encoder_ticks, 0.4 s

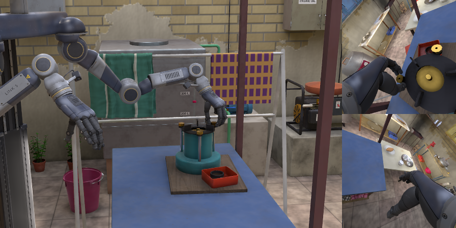R joints 54 56 -66 120 39 -98 40, 463 -203 331, 0 0 -100, 100 0 0, 96, tips 15 -12 123, 21 106 124, 4 106 125, -13 107 122, -28 104 102. L joints 53 54 -14 47 40 -76 -52, 544 563 201, -1 0 -100, -99 15 1, 29, tips 16 -24 125, 23 -67 125, 7 -69 125, -10 -40 60, -22 -39 54. Torso joints 715. Base. Camera 1268 -1162 735, -46 85 -26, 88 48 -1
2665,2690,1296,3410,2496,930,2508,96,15,-12,123,21,106,124,4,106,125,-13,107,122,-28,104,102,2649,2660,1894,2578,2500,1180,1452,29,16,-24,125,23,-67,125,7,-69,125,-10,-40,60,-22,-39,54,715,0,0,2048

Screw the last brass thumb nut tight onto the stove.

2664,2690,1296,3409,2496,931,2508,96,15,-12,123,21,106,124,4,106,125,-13,107,122,-28,104,102,2573,2543,1887,2783,2112,1242,2135,32,16,-23,124,23,-68,125,7,-70,125,-10,-40,63,-21,-39,58,715,0,0,2048
